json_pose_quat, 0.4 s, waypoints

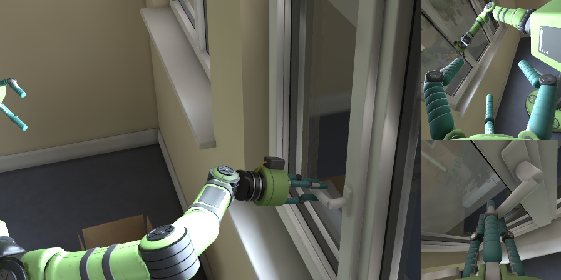R 596 -571 1348, 71 -63 -32, -70 -70 -16, 27. L 376 83 1475, -24 -94 -22, -97 24 4, 102. Camera -532 -1016 2318, 69 44 -57, 51 -86 -5
{"right": {"position": [0.596, -0.571, 1.348], "rotation": [0.162, 0.731, -0.352, 0.562], "gripper": 0.027}, "left": {"position": [0.376, 0.083, 1.475], "rotation": [0.502, 0.492, -0.607, 0.372], "gripper": 0.102}}

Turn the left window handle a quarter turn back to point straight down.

{"right": {"position": [0.582, -0.592, 1.305], "rotation": [0.338, 0.783, -0.226, 0.471], "gripper": 0.000}, "left": {"position": [0.377, 0.084, 1.474], "rotation": [0.501, 0.492, -0.607, 0.372]}}
